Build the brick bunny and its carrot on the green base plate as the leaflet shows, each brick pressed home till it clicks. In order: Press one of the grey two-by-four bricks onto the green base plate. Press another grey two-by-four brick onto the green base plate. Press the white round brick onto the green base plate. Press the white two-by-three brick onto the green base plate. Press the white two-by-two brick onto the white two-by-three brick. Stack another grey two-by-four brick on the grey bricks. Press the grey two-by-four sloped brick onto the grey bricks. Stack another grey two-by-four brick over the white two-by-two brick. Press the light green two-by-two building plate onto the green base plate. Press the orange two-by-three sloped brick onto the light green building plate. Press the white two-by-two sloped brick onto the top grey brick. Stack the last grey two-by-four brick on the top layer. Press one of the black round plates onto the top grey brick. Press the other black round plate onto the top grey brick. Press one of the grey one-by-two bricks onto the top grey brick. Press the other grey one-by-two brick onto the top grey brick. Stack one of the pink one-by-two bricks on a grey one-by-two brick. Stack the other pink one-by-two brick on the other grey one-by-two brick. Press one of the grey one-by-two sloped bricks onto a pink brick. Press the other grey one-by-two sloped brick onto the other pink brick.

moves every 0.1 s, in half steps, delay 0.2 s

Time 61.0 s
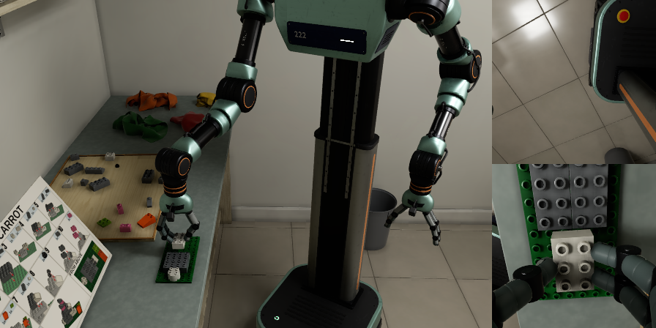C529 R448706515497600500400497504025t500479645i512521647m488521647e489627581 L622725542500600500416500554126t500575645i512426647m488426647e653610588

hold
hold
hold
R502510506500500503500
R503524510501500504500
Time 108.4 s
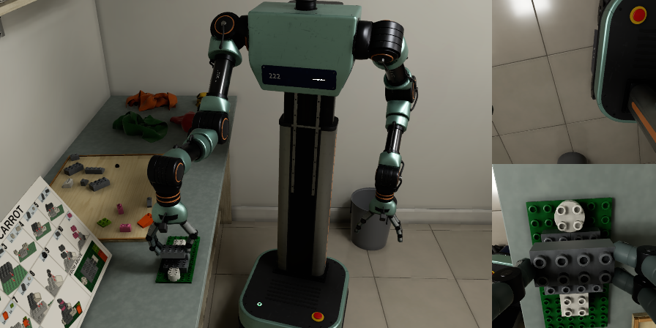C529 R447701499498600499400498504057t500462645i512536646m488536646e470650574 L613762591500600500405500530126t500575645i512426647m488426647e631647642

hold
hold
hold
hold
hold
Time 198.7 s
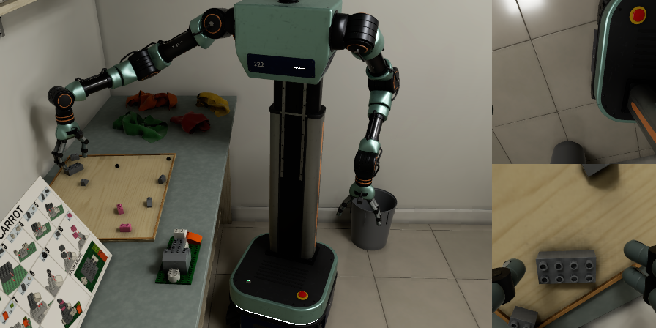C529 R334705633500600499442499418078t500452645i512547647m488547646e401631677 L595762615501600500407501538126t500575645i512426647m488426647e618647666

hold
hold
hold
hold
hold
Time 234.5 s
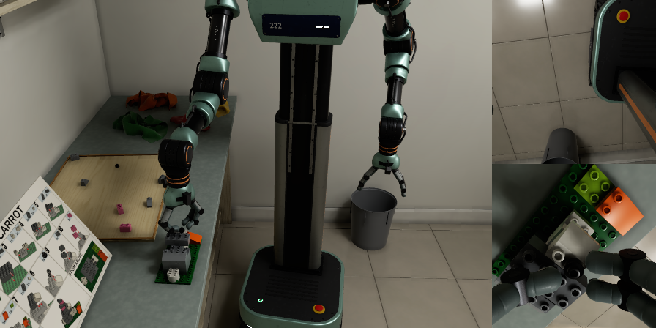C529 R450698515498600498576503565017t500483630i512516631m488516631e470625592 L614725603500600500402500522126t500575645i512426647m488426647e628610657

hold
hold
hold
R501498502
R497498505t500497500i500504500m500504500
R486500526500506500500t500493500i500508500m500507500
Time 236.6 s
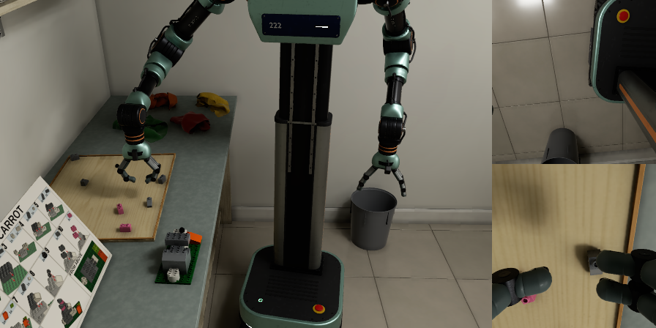C529 R405702589500600498600500501031t500475630i512523631m488524631e427608657 L614725603500600500402500522126t500575645i512426647m488426647e628610657

R435508602502528499500
R434508605500530500500
R435508602500528500500
R434508605502528499500
R437508601501528497500
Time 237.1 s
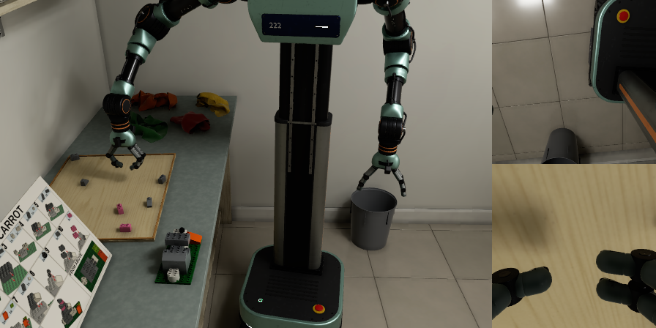C529 R387705618500600499596499473031t500475630i512523631m488524631e417589665 L614725603500600500402500522126t500575645i512426647m488426647e628610657

R442508596500526500500
R455506574500520500500
R474502547500514500500
R489500523
R497498505
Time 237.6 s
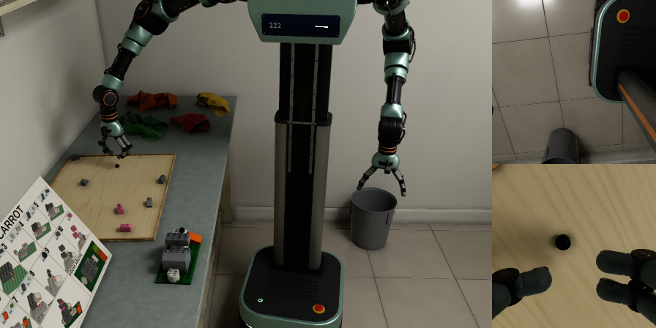C529 R374707640502600499589498454031t500475630i512523631m488524631e417587666 L614725603500600500402500522126t500575645i512426647m488426647e628610657

R501498497
hold
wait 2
R503498497
hold
R503498497
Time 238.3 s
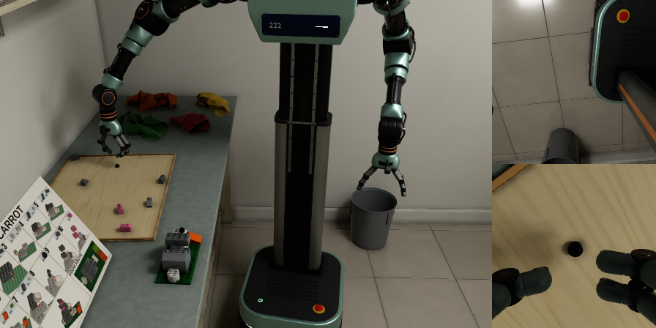C529 R373707642501600499588498453031t500475630i512523631m488524631e418588666 L614725603500600500402500522126t500575645i512426647m488426647e628610657

hold
hold
hold
R500514500
R500530500502502499500
R503538501
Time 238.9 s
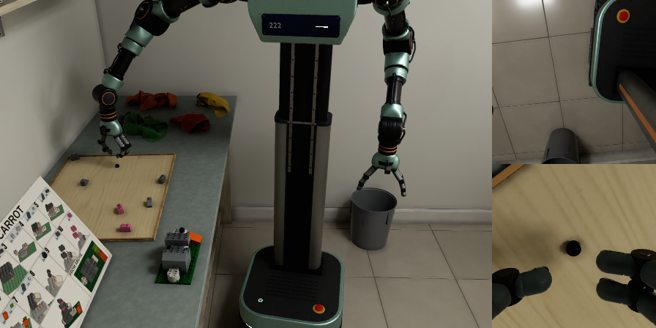C529 R373708642501600499588499453031t500475630i512523631m488524631e419590666 L614725603500600500402500522126t500575645i512426647m488426647e628610657

R502536499
R500532500
R502526499
R502514499
R502504499
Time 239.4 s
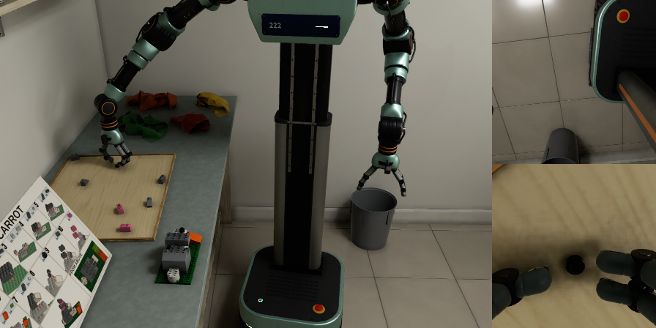C529 R373718642502600499588498452031t500475630i512523631m488524631e424603661 L614725603500600500402500522126t500575645i512426647m488426647e628610657

hold
hold
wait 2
Rt500506500i500495500m500495500
hold
Ri500495500m500495500
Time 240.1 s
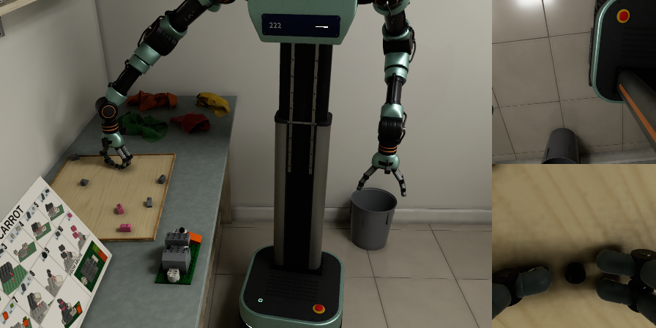C529 R373719642501600500588499452029t500476630i512523631m488523631e425604660 L614725603500600500402500522126t500575645i512426647m488426647e628610657

Rt500503500i500495500m500495500
Ri500495500m500495500
Rt500502500i500495500m500495500
Rt500503500i500495500m500495500
Rt500504500i500495500m500495500
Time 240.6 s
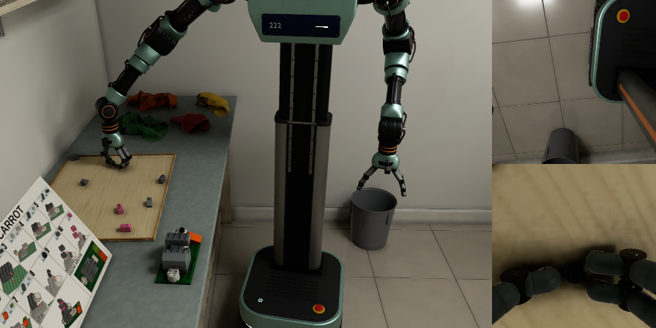C529 R373719642501600500588499452016t500482630i512515631m488515631e425604660 L614725603500600500402500522126t500575645i512426647m488426647e628610657

Rt500504500i500495500m500495500
Rt500504500i500495500m500495500
Rt500504500i500495500m500495500
Rt500500499i500499499m500499499
Rt500502498i500498498m500498498
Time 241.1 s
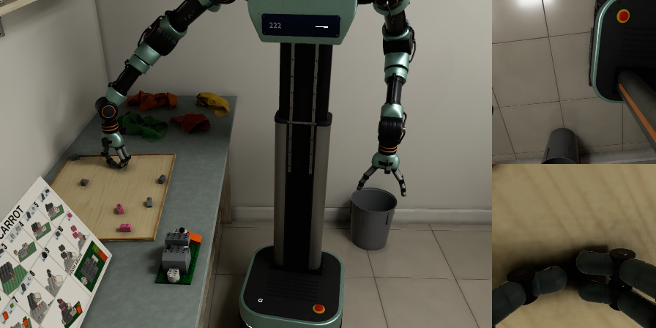C529 R373719642501600500588499452006t500486630i512509632m488510632e425603660 L614725603500600500402500522126t500575645i512426647m488426647e628610657

Rt500503497m500497497
Rt500504498i500496498m500496498
hold
hold
R501470497
R505448490500508500500
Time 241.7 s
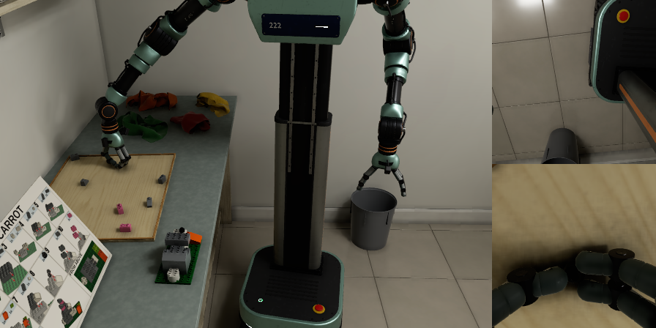C529 R373719642501600500588499452006t500487629i512509631m488509631e425604660 L614725603500600500402500522126t500575645i512426647m488426647e628610657

R523456467500528500500
R540474442500548500500
R546482430502560499500
R545486428502564499500
R546486423500566500500
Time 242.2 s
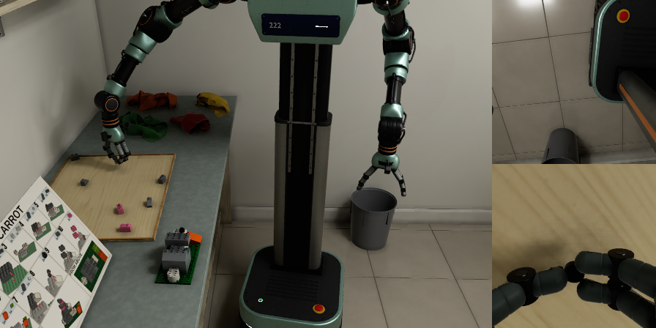C529 R378711633501600500573499432006t500487630i512509631m488509631e420593665 L614725603500600500402500522126t500575645i512426647m488426647e628610657

R547486421500568500500
R551488419500572500500
R553488419502574499500
R554486416502574499500
R553486414500574500500
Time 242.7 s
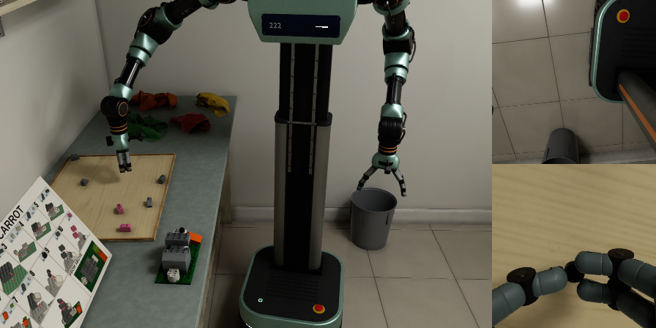C529 R391707611501600500517500401006t500486630i512509631m488509631e421598662 L614725603500600500402500522126t500575645i512426647m488426647e628610657

R553486414501576502500
R552486415501576502500
R552486417500574500500
R553486414500574500500
R552486415501574502500
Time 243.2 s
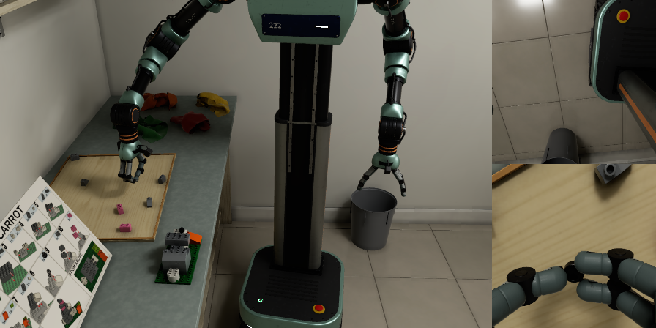C529 R405704588500600500448500415006t500486630i512509631m488509631e430612653 L614725603500600500402500522126t500575645i512426647m488426647e628610657

R552486417501574502500
R554488416500574500500
R552488417500574500500
R552486417501574502500
R553486414501576502500
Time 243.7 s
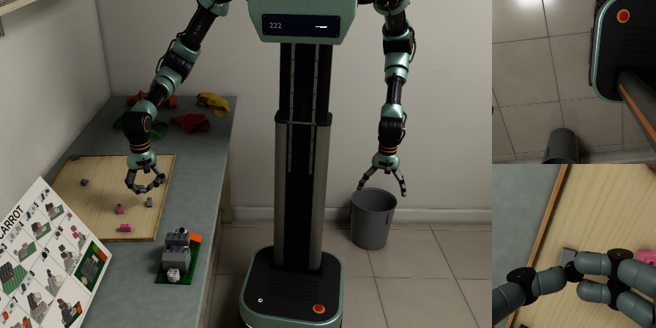C529 R419701564500600500405501469005t500486630i512508631m488509631e443626636 L614725603500600500402500522126t500575645i512426647m488426647e628610657

R552486417501574502500
R553486414501576502500
R552486417501574502500
R551486419501572502500
R551486419499572503500
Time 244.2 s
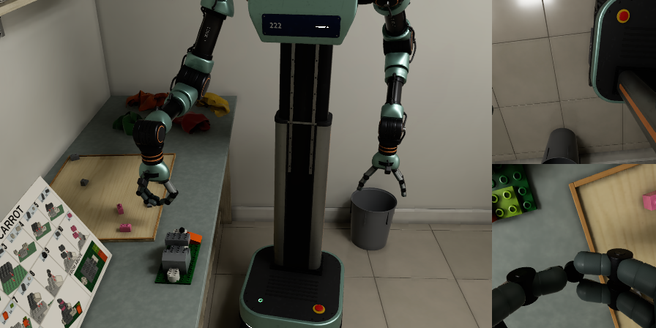C529 R433697540500600501408499540005t500486630i512508631m488509631e457630612 L614725603500600500402500522126t500575645i512426647m488426647e628610657

R551486419499572503500
R546488430498564501500
R533490449498548501500
R521492468500532500500
R510494486500516500500
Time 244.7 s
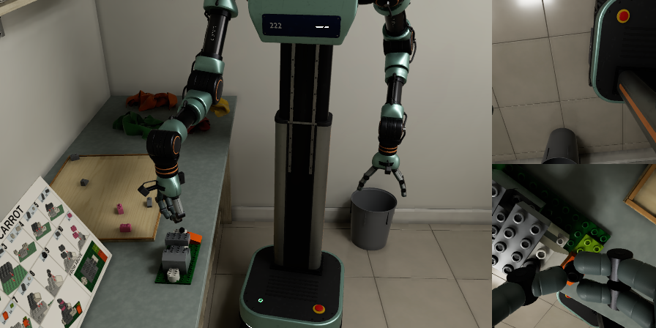C529 R445694518500600502450499587005t500486630i512508631m488509631e467625593 L614725603500600500402500522126t500575645i512426647m488426647e628610657

hold
hold
hold
R500498500
R500498500
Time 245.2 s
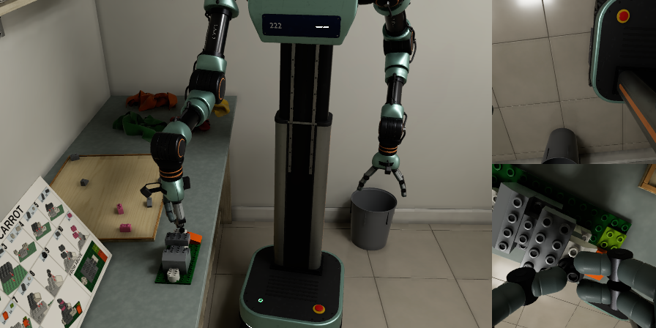C529 R447693515500600502460498592005t500486630i512508631m488509631e468624590 L614725603500600500402500522126t500575645i512426647m488426647e628610657

R496502501496500499500
R492506503491500497500
R494514502
R498524501
R503524501
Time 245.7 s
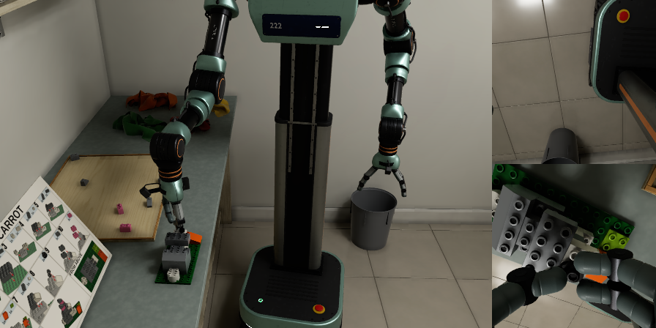C529 R446694515501600499460501592005t500486630i512508631m488509631e467624592 L614725603500600501402500522126t500575645i512426647m488426647e628610657

R503518501498500501500
R500508500
hold
hold
hold
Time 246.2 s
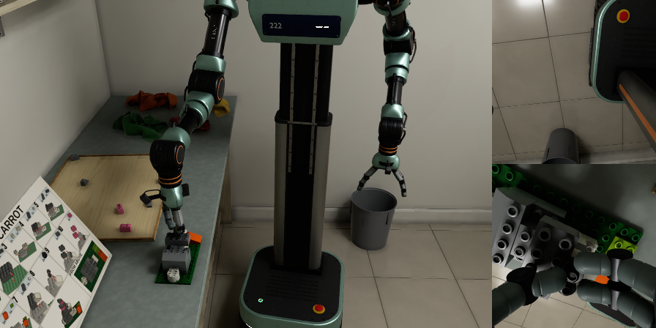C529 R446699515501600497460503592005t500486630i512508631m488509631e467624591 L614725603500600500402500522126t500575645i512426647m488426647e628610657

hold
R499506504
R499510504
R499512504
R499514504
hold
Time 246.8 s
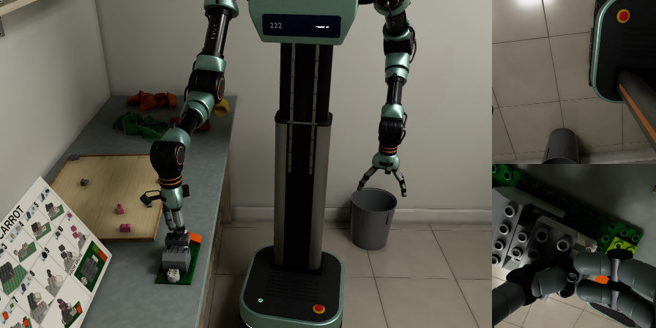C529 R446700515501600497460503592006t500486629i512508631m488509631e467624591 L614725603500600500402500522126t500575645i512426647m488426647e628610657

hold
R499508504t500503500i500498499m500495497
R499504504
R499500504
R499496504
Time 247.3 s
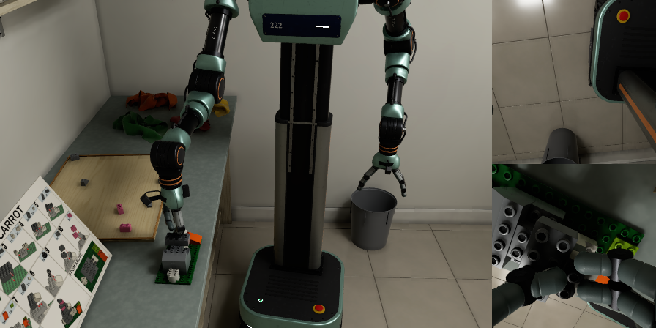C529 R446700515501600496460503592006t500486629i512508630m488509631e467624591 L614725603500600500402500522126t500575645i512426647m488426647e628610657

hold
R501496502
hold
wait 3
R499496503
hold
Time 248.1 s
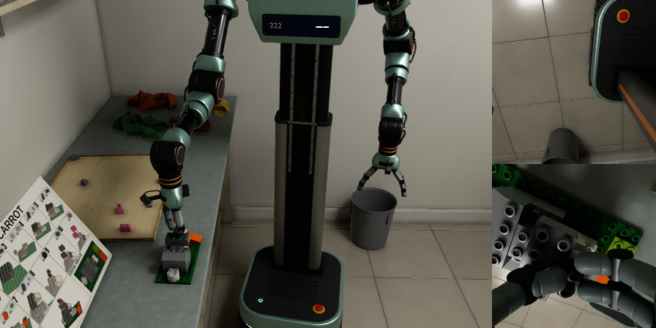C529 R446700515501600497460503592006t500486630i512509631m488509631e467624592 L614725603500600500402500522126t500575645i512426647m488426647e628610657

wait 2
R501494504
R501492504
R501492504
R499492503
R499494503
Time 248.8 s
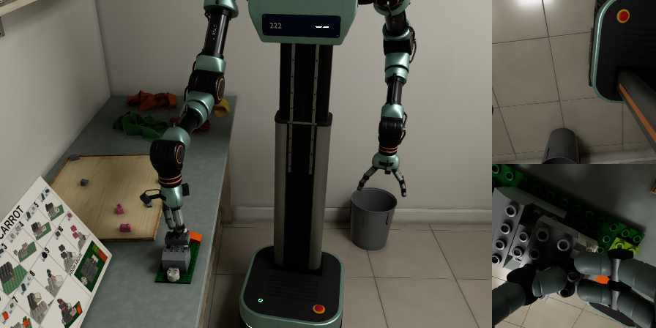C529 R446699515501600497460503592006t500486630i512509631m488509631e467624592 L614725603500600500402500522126t500575645i512426647m488426647e628610657

hold
hold
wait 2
R501500502
R501502502
R501502502
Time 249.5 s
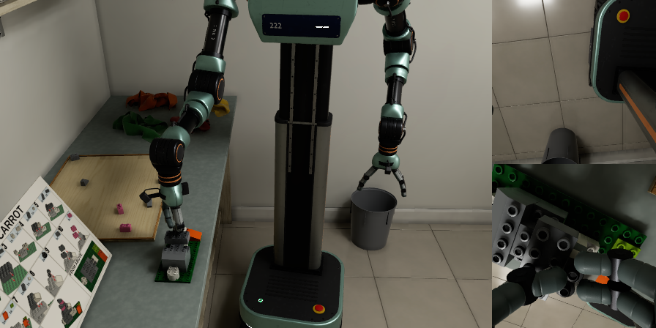C529 R446699516501600497460503592006t500486630i512508631m488509631e467625593 L614725603500600500402500522126t500575645i512426647m488426647e628610657

R501502502
hold
R502500499
hold
R501498502
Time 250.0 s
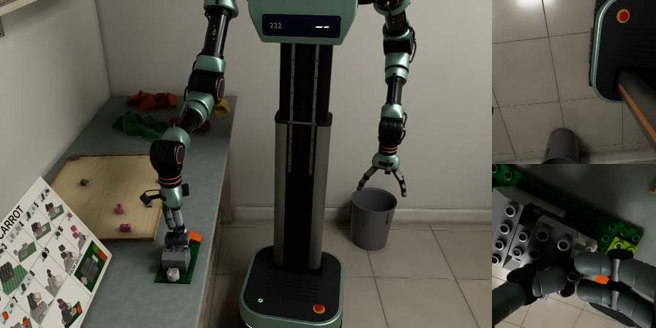C529 R446700516501600497460503592006t500486630i512509631m488509631e467624592 L614725603500600500402500522126t500575645i512426647m488426647e628610657

hold
Ri500497498
hold
hold
hold
R499498504
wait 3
Rt500502499i500499499m500498499
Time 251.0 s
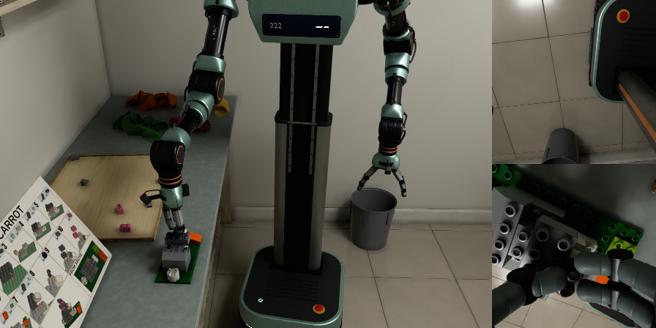C529 R446700516501600497460503592006t500486630i512509631m488509631e467624592 L614725603500600500402500522126t500575645i512426647m488426647e628610657

Rt500501500i500500501m500499500
Rt500498500i500502500m500502500
Rt500497500i500503500m500503500
Rt500495500i500505500m500505500
Rt500497500i500507500m500506500
Ri500505500
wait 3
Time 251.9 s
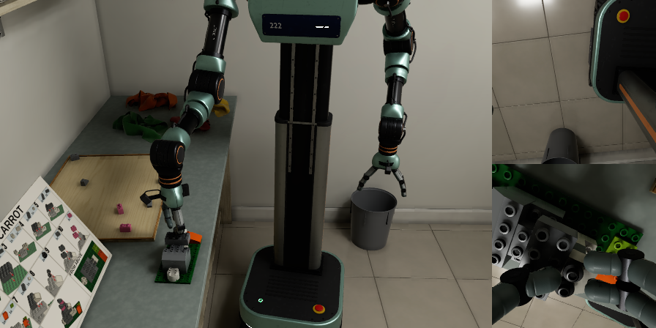C529 R446700516501600497460503592017t500482630i512516631m488516631e467624592 L614725603500600500402500522126t500575645i512426647m488426647e628610657

R497492505
R497482509502500499500
R494484515504500501500
R493494517504500501500
R492504515
R496508508
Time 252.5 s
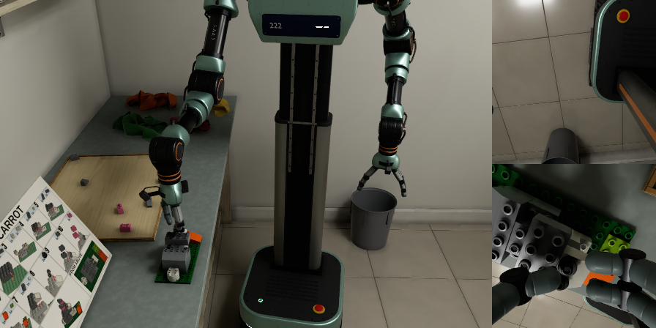C529 R445698517501600499460502592017t500482630i512516631m488516631e466625594 L614725603500600500402500522126t500575645i512426647m488426647e628610657

R499506503
R499506503t500501500
R499506504
R499506504t500500501
R499504504503500501500
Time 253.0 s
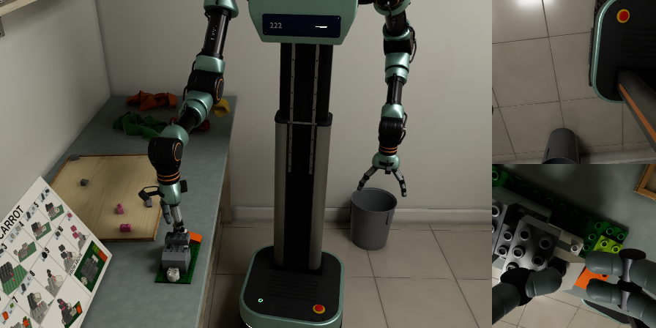C529 R445699519501600499460501592016t500483629i512516631m488516631e466625594 L614725603500600500402500522126t500575645i512426647m488426647e628610657

R497500505
R497494505
R499490504
R501490502
hold
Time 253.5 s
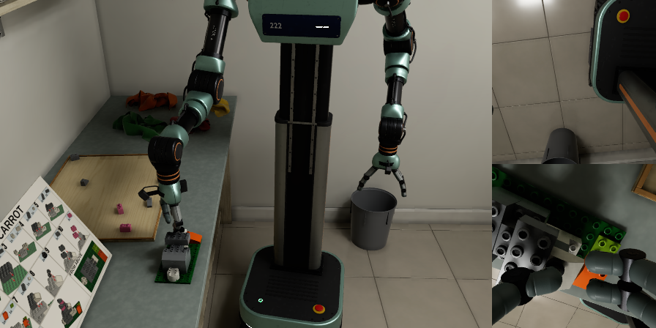C529 R444698519500600500460500592016t500483630i512516631m488516631e466625594 L614725603500600500402500522126t500575645i512426647m488426647e628610657

hold
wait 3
R500498500
hold
hold
hold
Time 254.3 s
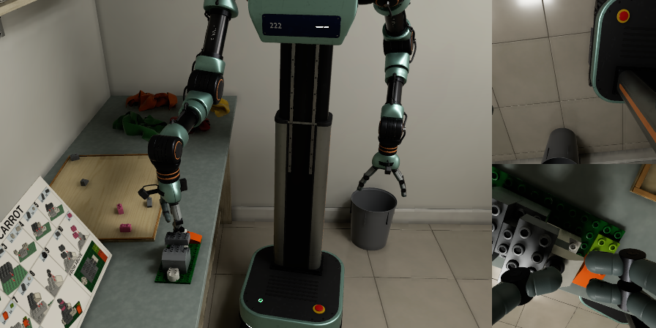C529 R445697519500600500460500592016t500483630i512516631m488516631e466625594 L614725603500600500402500522126t500575645i512426647m488426647e628610657

R501480502
R501466502
R499476503
R499492503
hold
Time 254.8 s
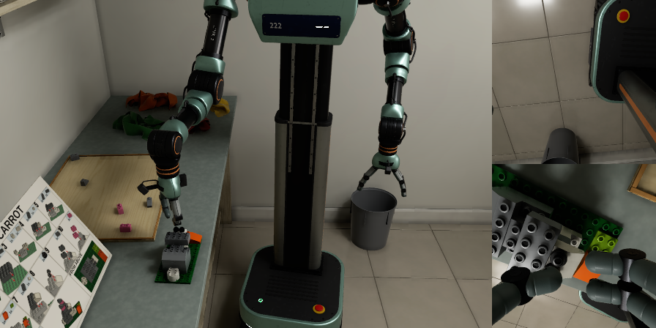C529 R445693519500600500460500592016t500483630i512516631m488516631e466626595 L614725603500600500402500522126t500575645i512426647m488426647e628610657

R501498502
hold
Rt500493506i500507506m500507506
Rt500476516i500524516m500524516
Rt500457517i500545517m500545517
Rt500455510i500549509m500549509
Rt500467502
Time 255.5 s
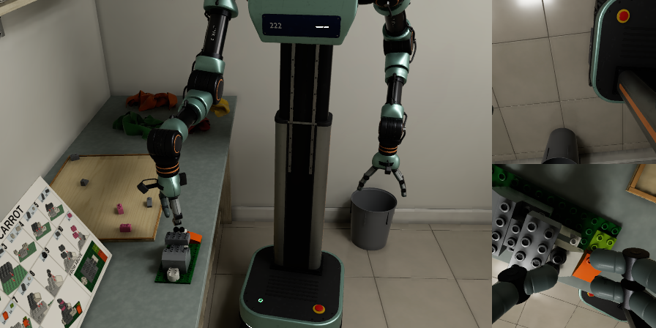C529 R445693519500600500460500592031t500475637i512524638m488524638e466626595 L614725603500600500402500522126t500575645i512426647m488426647e628610657

Rt500480497i500518497m500518497
hold
hold
R498480511500496500500t500504500i500497500m500496500
R493466528500492500500t500512500i500488500m500488500
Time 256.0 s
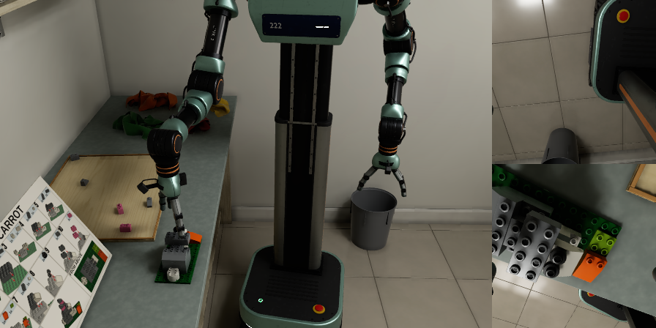C529 R445693519500600500460500592126t500426646i512573647m488573647e466626595 L614725603500600500402500522126t500575645i512426647m488426647e628610657

R484482558500486500500t500512500m500488500
R476504586500478500500t500510499i500490499m500489499
R472514598500472500500t500507499i500490499m500489499
R471516601501472502500t500505500i500489500m500488500
R472516598501474502500t500505500i500488500m500487500
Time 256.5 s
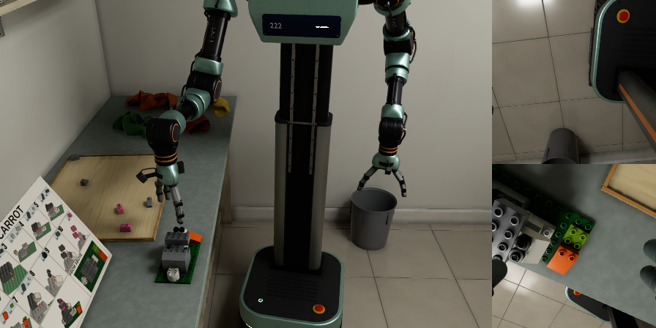C529 R441690533500600500448500585103t500439646i512560647m488559647e461631613 L614725603500600500402500522126t500575645i512426647m488426647e628610657

R472514598500474500500t500506500i500488500m500487500
R472514598500472500500t500508500i500488500m500488500
R473516596501472502500t500508500i500488500m500488500
R473516596503474501500t500509500i500488500m500488500
R472514598503474501500t500509500i500488500m500488500
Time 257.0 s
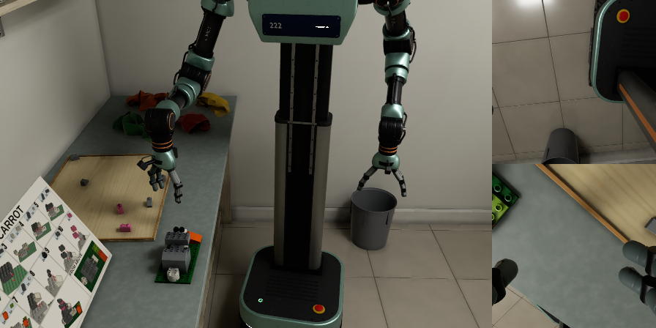C529 R434694560498600500427499568076t500448646i512543647m488541646e450629640 L614725603500600500402500522126t500575645i512426647m488426647e628610657

R472514598500474500500t500509500i500488500m500488500
R473516596500474500500t500509500i500490500m500495500
R472516598503472501500t500512500i500495500m500495500
R473514596503472501500t500512500i500496500
R473514594501474502500t500512500
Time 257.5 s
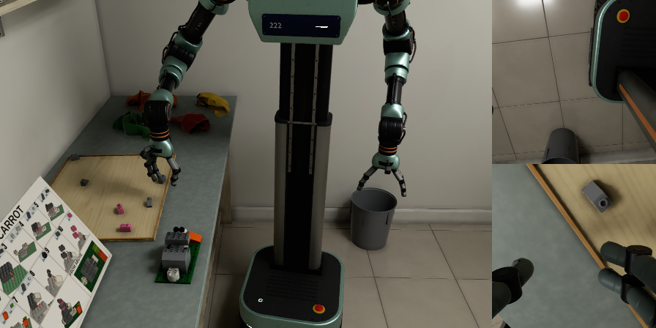C529 R426699588497600500412497548048t500462646i512526647m488526646e436613663 L614725603500600500402500522126t500575645i512426647m488426647e628610657

R474514587500476500500t500505499i500494499m500494499
R482510572502480499500t500503500i500499500m500499500
R486506551503486501500t500506498i500496499m500496499
R493502523t500502500i500502500m500502500
R498500507500498500500
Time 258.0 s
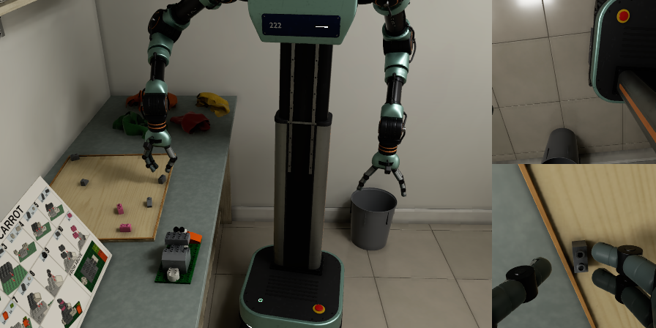C529 R420703611496600501404496526031t500474645i512522646m488522646e425594673 L614725603500600500402500522126t500575645i512426647m488426647e628610657

hold
Rm500501501
hold
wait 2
R503500497
hold
